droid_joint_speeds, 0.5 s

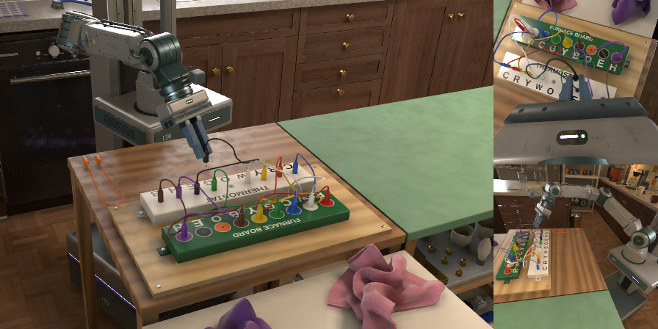R joints -101 -65 -89 79 -63 62 -3, 632 -348 153, 55 5 -83, 6 -100 -2, 11. Torso joints 412. Base. Camera 1477 -1138 770, -59 65 -49, 72 69 5

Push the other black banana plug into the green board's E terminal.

[-0.71, -0.24, -0.14, -1.30, 0.00, 0.27, -0.64, 1.00, 0.000, 0.000, 0.000, 0.000]
